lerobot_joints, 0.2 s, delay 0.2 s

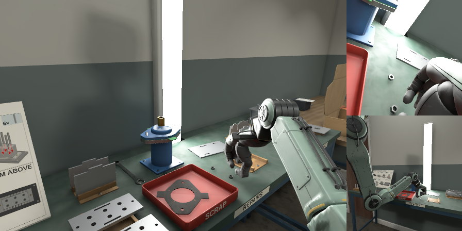R joints 15 4 114 6 -78 -7, 586 -93 28, 5 0 -100, 99 -11 5, 10, tips 22 34 129, 24 74 130, 8 52 89, -13 48 80. Torso joints 667. Base. Camera 54 292 396, 91 -30 -28, -32 -95 0
{"j1.pos": 14.9, "j2.pos": 3.6, "j3.pos": 113.8, "j4.pos": 5.8, "j5.pos": -78.1, "j6.pos": -7.3, "grip.pos": 8, "thumb_x.pos": 22.2, "thumb_y.pos": 34.3, "thumb_z.pos": 128.5, "index_x.pos": 23.9, "index_y.pos": 73.5, "index_z.pos": 130.2, "middle_x.pos": 8.2, "middle_y.pos": 52.3, "middle_z.pos": 89.0, "ring_x.pos": -13.3, "ring_y.pos": 48.4, "ring_z.pos": 79.9, "t1.pos": 667.1, "forward.pos": 0.0, "left.pos": 0.0, "turn_left.pos": 0.0}

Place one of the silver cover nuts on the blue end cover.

{"j1.pos": 14.1, "j2.pos": 3.8, "j3.pos": 112.4, "j4.pos": 5.3, "j5.pos": -76.8, "j6.pos": -6.8, "grip.pos": 6, "thumb_x.pos": 22.2, "thumb_y.pos": 36.4, "thumb_z.pos": 128.9, "index_x.pos": 23.9, "index_y.pos": 73.2, "index_z.pos": 130.4, "middle_x.pos": 7.7, "middle_y.pos": 52.4, "middle_z.pos": 89.9, "ring_x.pos": -13.3, "ring_y.pos": 48.4, "ring_z.pos": 80.6, "t1.pos": 667.1, "forward.pos": -0.1, "left.pos": 0.0, "turn_left.pos": 0.0}
